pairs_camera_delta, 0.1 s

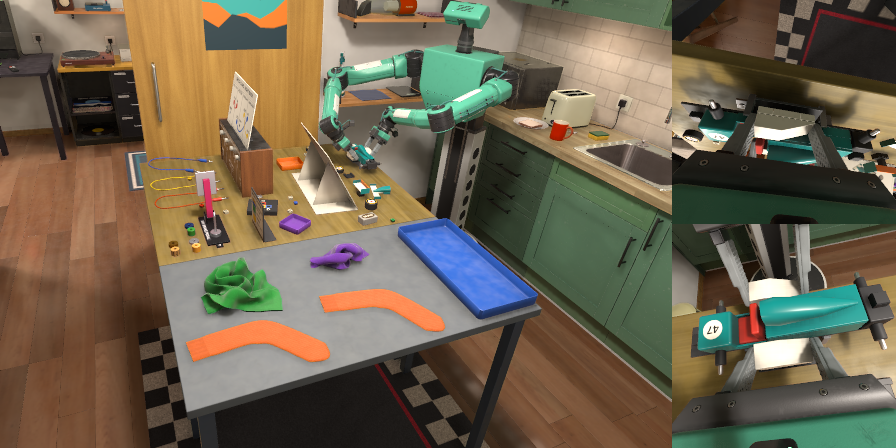R 80 -340 2328, 54 55 63, 40 49 -77, 68. L 161 -357 2358, -54 81 22, 40 48 -78, 68. Base. Camera 954, 6 -86 -51

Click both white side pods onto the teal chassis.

R: position x=+0 y=+0 z=+0 grip=-10 | L: position x=+0 y=+3 z=+2 rotation rx=+0.0 ry=+0.1 rz=+0.0 grip=-10 | base forward=+0 left=+0 turn_left=+0.0
